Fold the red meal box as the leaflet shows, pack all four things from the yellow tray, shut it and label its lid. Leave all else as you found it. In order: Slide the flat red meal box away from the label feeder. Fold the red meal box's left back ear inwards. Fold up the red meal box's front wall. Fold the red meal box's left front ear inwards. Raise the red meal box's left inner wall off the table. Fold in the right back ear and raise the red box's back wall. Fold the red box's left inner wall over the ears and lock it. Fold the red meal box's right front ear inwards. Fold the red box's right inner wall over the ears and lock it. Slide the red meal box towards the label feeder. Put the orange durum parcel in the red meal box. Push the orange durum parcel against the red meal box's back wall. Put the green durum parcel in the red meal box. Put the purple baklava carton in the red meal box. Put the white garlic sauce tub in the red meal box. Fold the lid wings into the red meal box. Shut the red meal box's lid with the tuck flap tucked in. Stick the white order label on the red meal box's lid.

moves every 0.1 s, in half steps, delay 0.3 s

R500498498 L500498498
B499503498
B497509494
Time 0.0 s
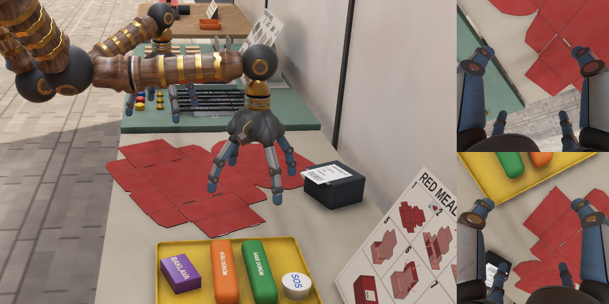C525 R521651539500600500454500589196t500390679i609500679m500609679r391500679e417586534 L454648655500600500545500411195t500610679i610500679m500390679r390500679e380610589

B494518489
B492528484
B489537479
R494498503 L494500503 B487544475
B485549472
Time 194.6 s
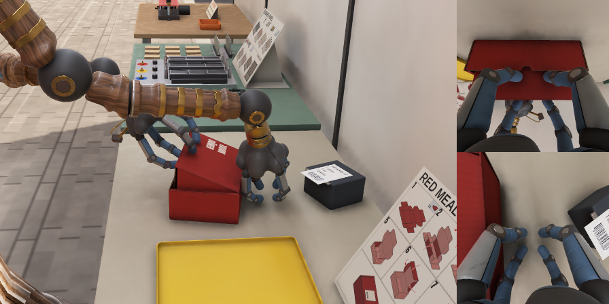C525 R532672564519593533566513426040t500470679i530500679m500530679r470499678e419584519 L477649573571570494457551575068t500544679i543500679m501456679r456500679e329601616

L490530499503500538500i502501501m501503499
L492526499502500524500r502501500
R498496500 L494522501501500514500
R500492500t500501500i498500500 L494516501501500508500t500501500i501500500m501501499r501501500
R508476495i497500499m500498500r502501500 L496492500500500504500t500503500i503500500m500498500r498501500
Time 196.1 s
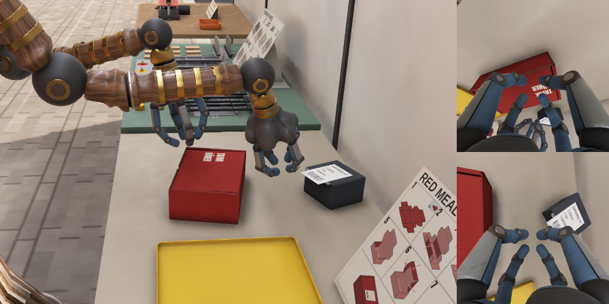C525 R540651560532589533571500430033t500473678i525500678m500526678r473500678e415587517 L478645589526597495474512596043t500532678i530500678m500470678r470500678e360602610

R524502498496482436500 L540478583516564505500t500503502i503500502m500497502r497500502
R520504498497484444500 L532482567512552505500t500509505i514500507m500487507r487500507
R514502497498488456500 L520488546510536503500
R512500495499490462500 L515492533508526501500
R512500495499492468500 L510492525506520501500
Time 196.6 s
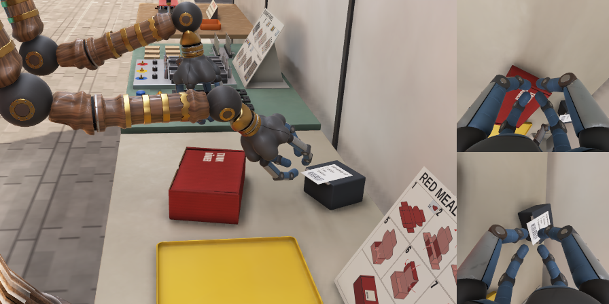C525 R549649560568562539571457444036t500473679i527500679m500528678r472500679e399595509 L489639613517598496535498594028t500525677i521500676m500478676r478500676e377598612

R507502493500494480500e512498483 L505494514504512500500
R502500496499498490500e511498487
R498500498500500496500
R498498500
hold
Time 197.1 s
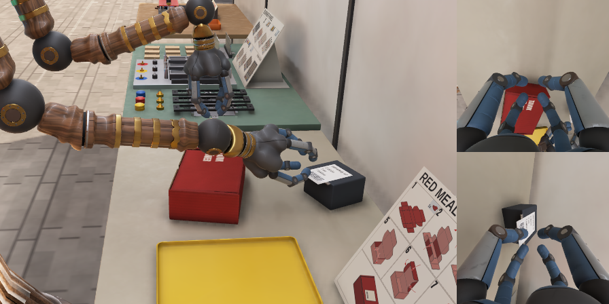C525 R553649560580539545559435451036t500473679i527500679m500528678r472500679e398597504 L494637622514599498557493582038t500529679i528500679m500471679r472500679e384596615

hold
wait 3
L496498498
hold
hold
hold
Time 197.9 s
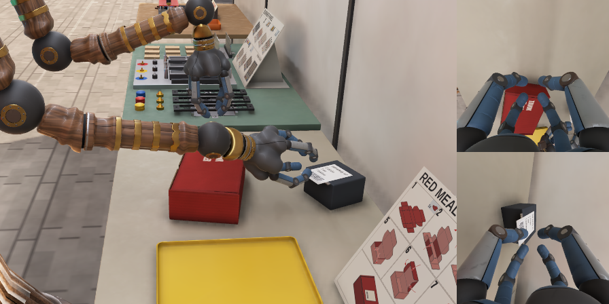C525 R553649560581538545557434451036t500473679i527500679m500528678r472500679e398597503 L494637622514599499557493582038t500529679i528500679m500471679r472500679e383596615

R500524502
R504548502
R508552501
R510544503
R516526505
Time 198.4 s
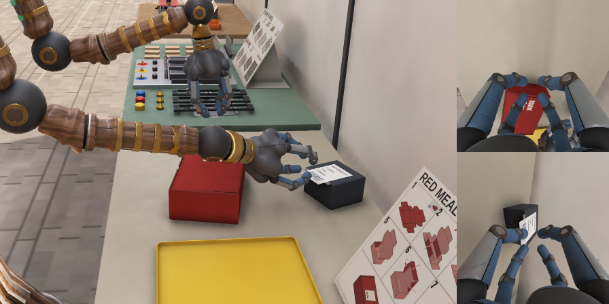C525 R553653560581538545558434451036t500473679i527500679m500528678r472500679e399596503 L494637622514599499557493582038t500529679i528500679m500471679r472500679e383596615

R519508508t500503500i497500500m500498501r504500500
R515498509t500505500i495500500m500496501r506500500
R505498506t500505500i495500500m500495500
Rt500505500i494500500m500494500r506500500
Rt500505500i494500500m500494500r506500500
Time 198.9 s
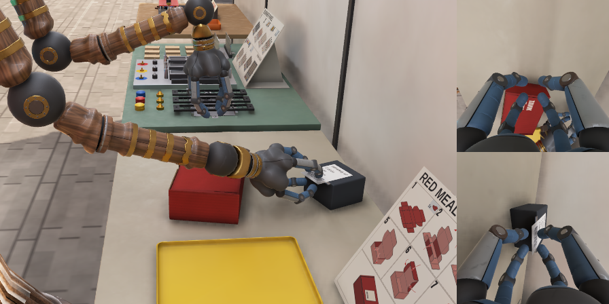C525 R558661562581537545557434451033t500474679i526500679m500527679r474500679e408593504 L494637622514599499557493582038t500529679i528500679m500471679r472500679e383596615

R498496500t500505500i494500500m500494500r506500500
Rt500505500i494500499m500493499r507500499
Rt500505500i494500499m500493499r507500499
Rt500505500i494500500m500494500r506500500
Rt500505500i500499500m500499500r506500500
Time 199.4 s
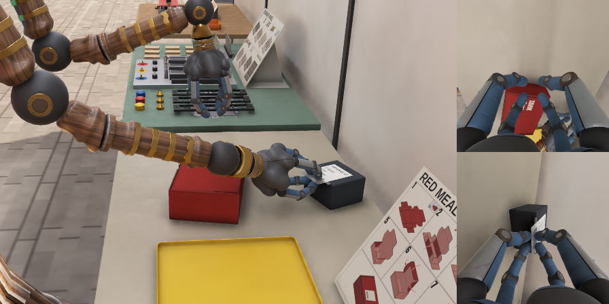C525 R559661562581537545557434451017t500482679i517500679m500519680r483500680e410592504 L494637622514599499557493582038t500529679i528500679m500471679r472500679e383596615

R496496500t500501499i498500499m500497499r502500499
R498488500t500504497i492499495m500492495r507500495
R498478500t500507495i487499493m500486492r512500492
R496466500i489499494m500489494r510500493
R494456499r511500494
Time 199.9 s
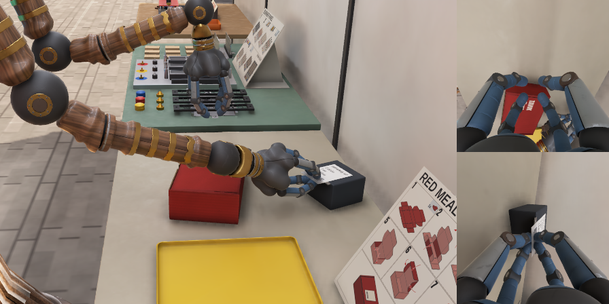C525 R559661562581538545557434451008t500487679i514501679m500515680r488500680e410592504 L494637622514599499557493582038t500529679i528500679m500471679r472500679e383596615

R496440500i491500495m500492496r510499495
R498426500
R498422500
R498426500i490500494m499492495r510499494
R498450500t500507496i489500493m499490494r512499493
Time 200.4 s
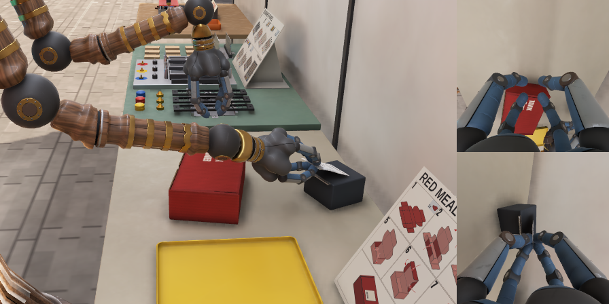C525 R559649563581538545558434451004t500489678i512500678m500512678r489500679e405594505 L494637622514599499557493582038t500529679i528500679m500471679r472500679e383596615

R500476500t500508495i487500492m499489493r513499491
R500490498t500507496i489500494m499491495r511499493
Rt500505497i491500495m499493497r509499495
hold
hold
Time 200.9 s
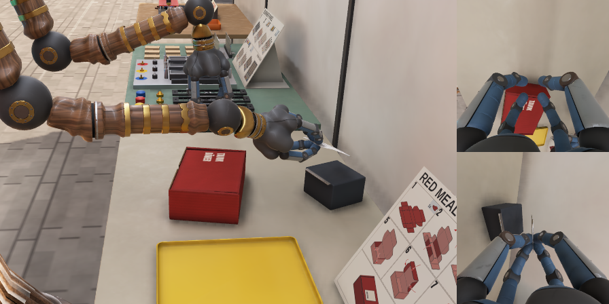C525 R559636562581538545558435451003t500489678i511500678m500511678r489500678e401595506 L494637622514599499557493582038t500529679i528500679m500471679r472500679e383596615

R462498501500508500500t500506497m500494496
R428498503500516500500
R414496504500518498500t500508496i489500493m500492495r511500493
R418494503500518498500t500508495i487500492m499490494r513499492
R422498503502518498500t500509495i486500492m499489494
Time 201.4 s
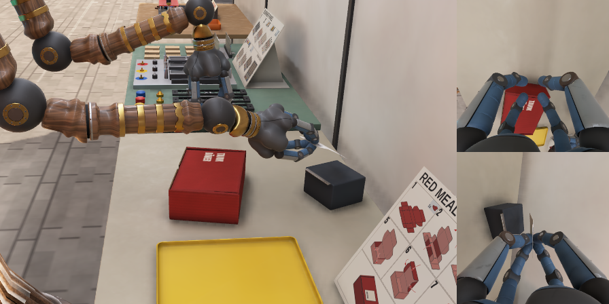C525 R554636562583538541556435449003t500489678i511500678m500511678r489500678e398596505 L494638622514599499557493582038t500529679i528500679m500471679r472500679e383596615

R424498503502518500500
R422498503500520500500
R420496501500520498500 L500498498
R410496502500522498500 L505500489500504502500
R400496503500524500500 L512502479500508504500
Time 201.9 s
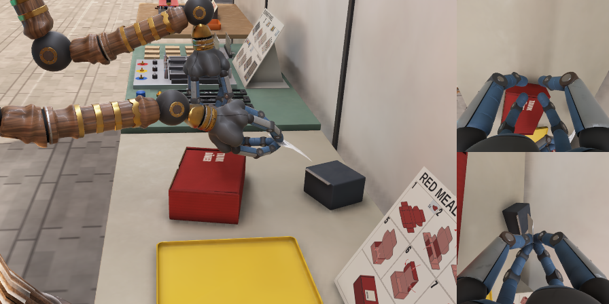C525 R532636563588538527546435440003t500489678i511500678m500512678r489500678e377601500 L494637622514599499557493582038t500529679i528500679m500471679r472500679e383596615

R396498503500524500500 L521506468503514508500
R394504506500526498500 L530510459503518510500
R396512507500526498500 L534512453503520510500e555478483
R401520511500524500500 L534512451503520510500
R421520509500518500500t500509494i486499491m499490494 L530510453503520508500
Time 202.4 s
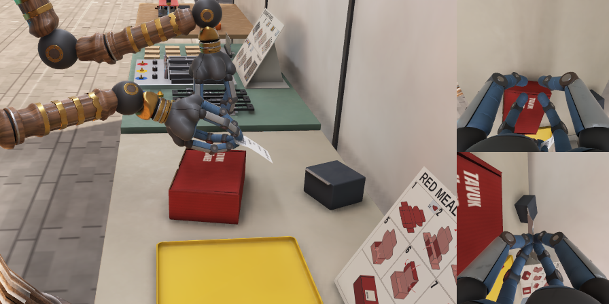C525 R506635562592538508533435432003t500489678i511500678m500512678r489500678e363602491 L497639617509600499564495577038t500529679i528500679m500471679r472500679e388594614

R444516507500514500500 L526506459501518508500
R468508505 L516504474500510504500
hold
Rt500508496i488500493m499493497r510499494
Rt500506497i490500495m499495498r508498496
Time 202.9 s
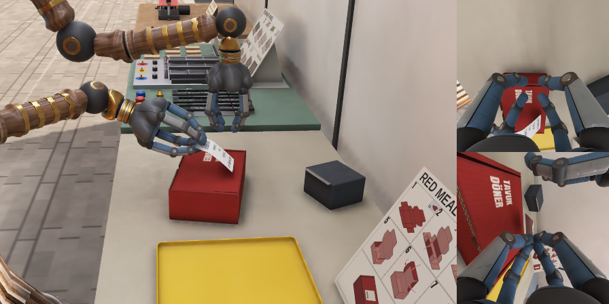C525 R486639564593537492520435427003t500489677i511500677m500511678r489500678e358602487 L506642605500600500577500564038t500529679i528500679m500471679r472500679e402588610

R498502500
R496516498i490499494 L498498498500500500500
R496532498r509499495
R492538501
R488532501
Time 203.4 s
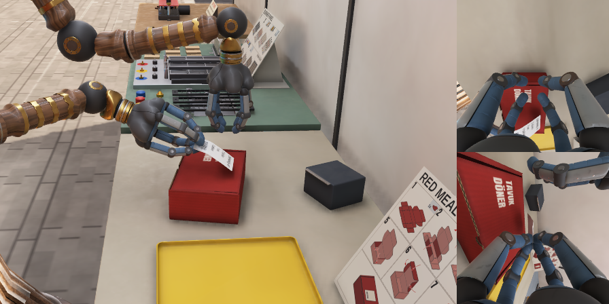C525 R485640564592537492520435427003t500489678i511500678m500512678r489500679e358602487 L506642605500600500577500564038t500529679i528500679m500471679r472500679e403587610

R486528501 L498498500
R486526501t499505497i492499495m500496498r507499496
R490516501t500502499i497500498m500498499r503500499
Rt500499500i501500500m500501500r499500500
Rt500499500i501500500
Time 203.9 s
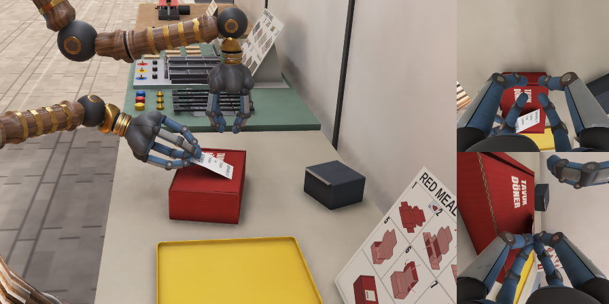C525 R483649564592537492520435427003t500489678i511500678m500512678r489500679e358602488 L506642604500600500577500564038t500529679i528500679m500471679r472500679e403587610

Rt500498500i502500500m500502500r498500500
Rt500497500i502500500m500503500r497500500
Rt500494500i505500500m500505500r492500500
Rt500488500i509500500m500509500r486501500
Rt500486501r484502501
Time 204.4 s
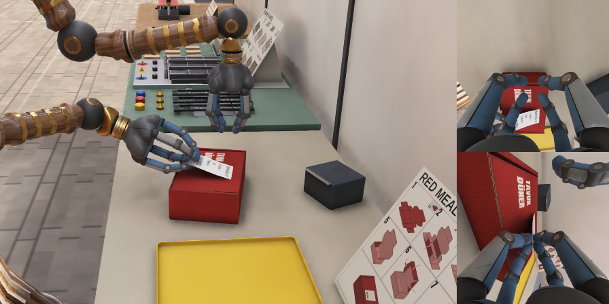C525 R482651565592537492520435427007t500487678i513500678m500514678r488500678e358602488 L506642604500600500577500564038t500529679i528500679m500471679r472500679e403587610

Rt500486503i506500501r483504503
Rt500486505m500503501r482505506
Rm500500501r484508506
R500494498t500496502i498500499m500497499r494504503
R500494498t500506498i499500500m500498499r505497498
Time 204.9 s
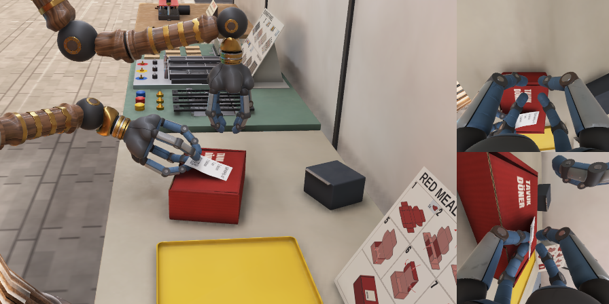C525 R482651565592537492520435427023t500480675i522500678m500523678r483494673e358602488 L506642604500600500577500564038t500529679i528500679m500471679r472500679e403587610

R500494500t500508496i501500500m500501499r510493495
R498492500t500504497i502500500m500503500r506496496
R498490500t500500499i503500500m500504500r501498498
R500490500t500498500i503500500m500504501r498499500
R500490500t500494500i507500500m500507500r494500501
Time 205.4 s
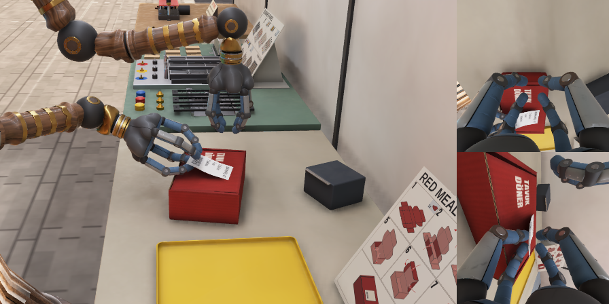C525 R483650564592537492520435427025t500478676i522500678m500522678r480495675e358602488 L506642604500600500577500564038t500529679i528500679m500471679r472500679e403587610

R500490500t500484502i513500500m500513500r485503503
R500492498t500479503i515500500m500514500r483505504
Rt500480503i511500501r486505504
R498498500t500486502r492503503
R490496501i501500500m500501500r497502501
